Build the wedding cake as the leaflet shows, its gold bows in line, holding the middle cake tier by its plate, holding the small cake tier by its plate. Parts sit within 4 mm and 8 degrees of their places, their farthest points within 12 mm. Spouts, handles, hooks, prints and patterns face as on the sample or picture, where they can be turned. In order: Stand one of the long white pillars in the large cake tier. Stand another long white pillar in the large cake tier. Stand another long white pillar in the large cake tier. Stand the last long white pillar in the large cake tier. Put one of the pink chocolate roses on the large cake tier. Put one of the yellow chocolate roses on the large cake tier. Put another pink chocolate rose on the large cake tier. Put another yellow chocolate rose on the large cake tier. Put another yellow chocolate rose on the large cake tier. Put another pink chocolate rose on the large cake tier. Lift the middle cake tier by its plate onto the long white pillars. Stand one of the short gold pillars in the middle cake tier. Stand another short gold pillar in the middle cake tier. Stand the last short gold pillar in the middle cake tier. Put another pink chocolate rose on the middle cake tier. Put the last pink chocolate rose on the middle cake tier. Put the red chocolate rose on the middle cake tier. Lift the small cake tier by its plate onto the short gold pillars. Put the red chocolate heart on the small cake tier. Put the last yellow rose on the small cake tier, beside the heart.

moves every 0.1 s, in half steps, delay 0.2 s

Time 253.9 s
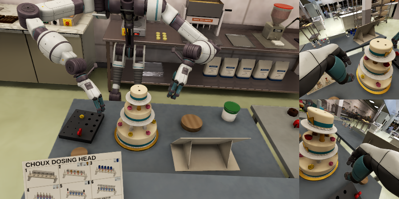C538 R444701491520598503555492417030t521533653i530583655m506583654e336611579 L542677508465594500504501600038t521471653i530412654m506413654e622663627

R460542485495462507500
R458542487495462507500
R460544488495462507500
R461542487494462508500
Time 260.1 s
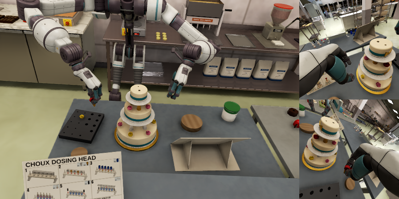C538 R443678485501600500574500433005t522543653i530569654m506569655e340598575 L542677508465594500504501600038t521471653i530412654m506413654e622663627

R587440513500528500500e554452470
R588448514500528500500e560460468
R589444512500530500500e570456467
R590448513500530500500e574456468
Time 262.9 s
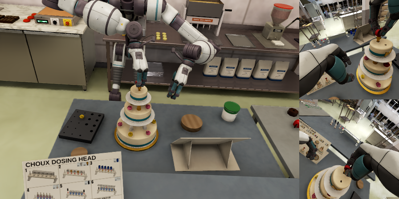C538 R500655492500600500519500402005t522543653i530569654m506569654e387575555 L542677508465594500504501600038t521471653i530412654m506413654e622663627

hold
hold
R500508497t501514496i499490497m500495498e504500499
R501514499t501515495i499489496m500494498e504500499
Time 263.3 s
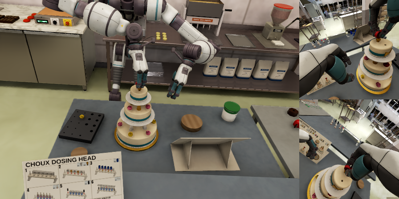C538 R500657493500600500519500402005t522543653i530569654m506569654e387576555 L542677508465594500504501600038t521471653i530412654m506413654e622663627

R500518500
R500518500t501515495
R499518499
R500520500
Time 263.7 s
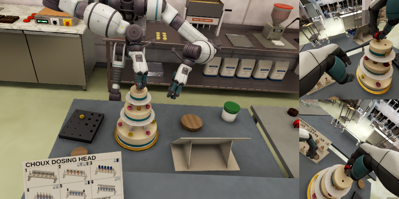C538 R500659493500600500519500402005t522543652i529568654m506569654e388576555 L542677508465594500504501600038t521471653i530412654m506413654e622663627

hold
hold
R499518499
hold
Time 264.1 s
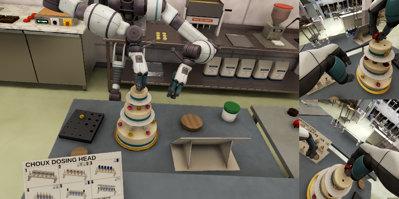C538 R500660493501600500519500402004t521543652i529568654m506568654e388577554 L542677509465594500504501600038t521471653i530412654m506413654e622663627

Rt501512497i500493498m500496499
R499512499t500504499i500498499m500499499
R499508499t500499500i500501500m500501500
hold
Ri500501500m500501500
R499498501t500500499i500501500m500501500
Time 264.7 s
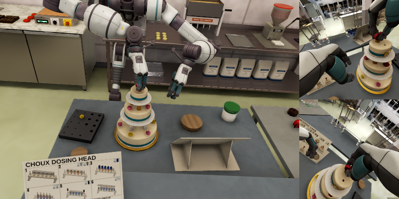C538 R500660492501600500519500402007t521542653i529569654m506569654e388577554 L542677509465594500504501600038t521471653i530412654m506413654e622663627

R499490501t500498500i500503500m500503500
R500472500t500493500i500510500m500509500
R496458498t500490500i500512500m500512500e492472510
R468472497t500493500e474480513
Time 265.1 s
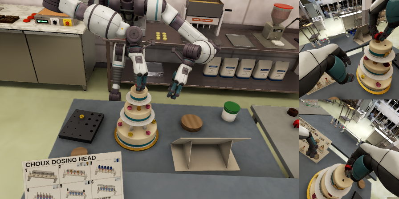C538 R500660493500600500519500402010t521540652i530571654m506571654e388577555 L542677508465594500504501600038t521471653i530412654m506413654e622663627

R437500495t500498501m500505501e445498517
R417534494e430520518
R411552494501502499500e430530518
R413562493e435532518
